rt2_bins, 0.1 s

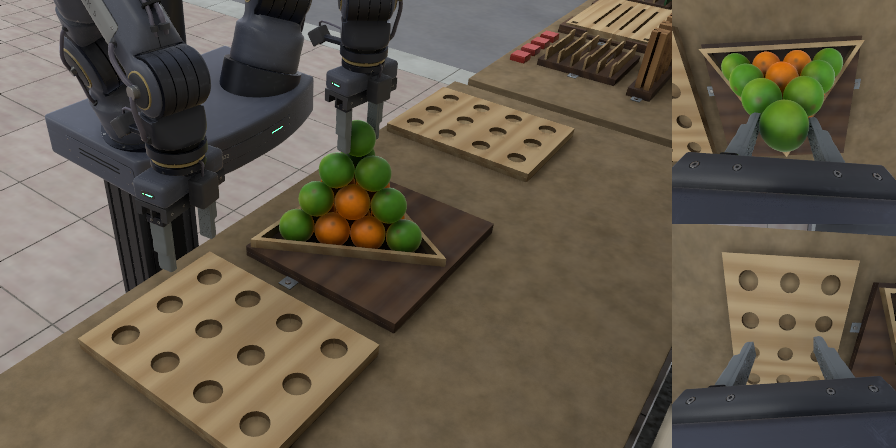R 400 -363 168, 0 0 -100, -15 99 0, 70. L 421 -21 189, 0 0 -100, 13 99 0, 56. Base. Camera 952 -806 701, -48 66 -58, 79 61 3

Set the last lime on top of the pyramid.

0 128 128 128 128 128 128 94 128 128 128 128 128 128 94 128 128 128
